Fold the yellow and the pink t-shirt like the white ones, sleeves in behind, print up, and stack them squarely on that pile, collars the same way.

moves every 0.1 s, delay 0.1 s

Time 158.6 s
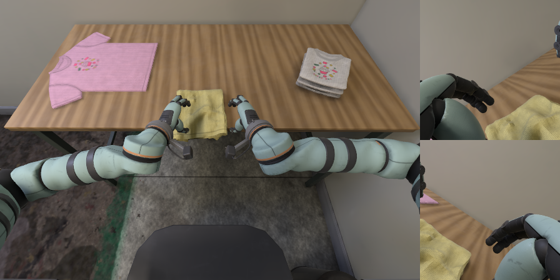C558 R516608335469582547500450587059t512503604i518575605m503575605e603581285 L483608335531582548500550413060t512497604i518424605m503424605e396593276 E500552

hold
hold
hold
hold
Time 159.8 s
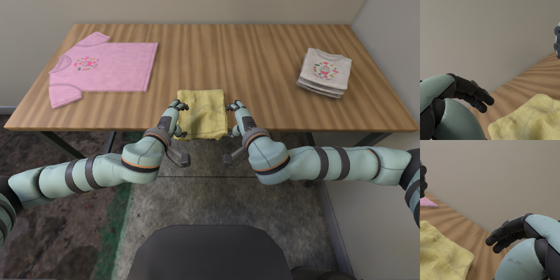C558 R514610332469580552500445584059t512503604i518575605m503575605e602585283 L481610332531580552500555416060t512497604i518424605m503424605e395594271 E500552

R491509489506500500500 L493509489506501500500
R491510490506500500500 L493510490506500500500
R492510490507500500500e490512497 L494511491507500500500
R493511491507500500500e492510497 L495511492507500500500
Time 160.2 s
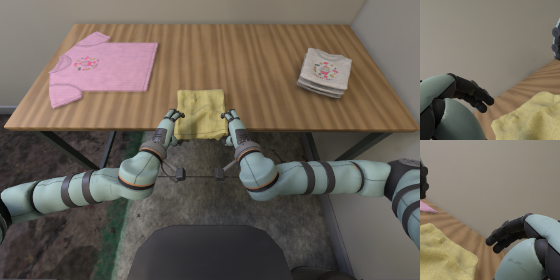C558 R510614328470575559500438579059t512503604i518575605m503575605e598593280 L478614328531575559499562421060t512497604i518424605m503424605e392596265 E500552

R494511493506500500500e492510496 L495511493506500500500
R496511494505500500500e494508495 L496511494505500500500
R497511495505500500500e495507496 L498511496505500500500
R499512497504500500500e496505497 L500511497504500500500
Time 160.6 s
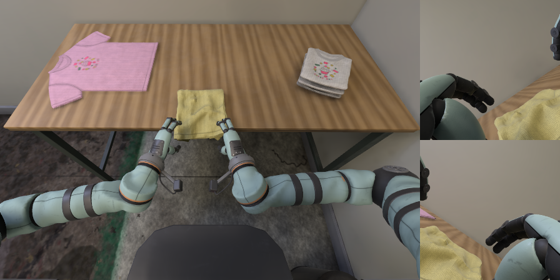C558 R508619325470569565500432573059t512503604i518575605m503575605e595597278 L476619326531569565499568427060t512497604i518424605m503424605e390598260 E500552

R500513499504500500500e497505497 L500513498504500500500
R501515499504500500500e496505496 L500515499504500500500
R501516499504500500500e496506496 L500517499504500500500
R500517498504500500500e495506496 L500517499504500500500
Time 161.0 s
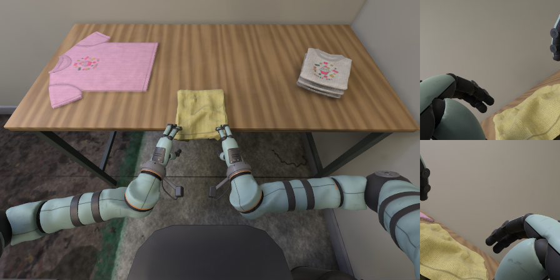C558 R507625325470565570500427568059t512503604i518575605m503575605e593600277 L476625325532565569499573432060t512497604i518424605m503424605e392600258 E500552

R500517498504500500500e494507496 L500517499504500500500
R500515499503500500500e495506497 L500515499504500500500
R501513499502500500500e495505498 L501513499503500500500
R501509499502500500500 L500509499
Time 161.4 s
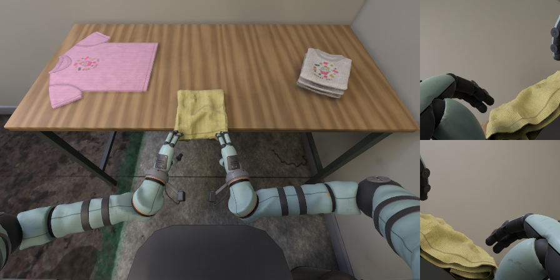C558 R507633325470560574500422563059t512503604i518575605m503575605e591602275 L476634325532560574499578437060t512497604i518424605m503424605e394603256 E500552

R500505499 L500505499501500500500
R500502499 L500502499
hold
hold
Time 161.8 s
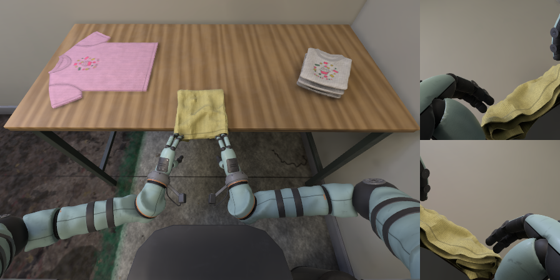C558 R507637325470559575500421562059t512503604i518575605m503575605e590604274 L476637325532558575499579439060t512497604i518424605m503424605e396605255 E500552

hold
hold
hold
R501499500
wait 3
R500499500502500500500t500498500i500502500m500502500 L501499500501500500500t500501500i500499500m500499500
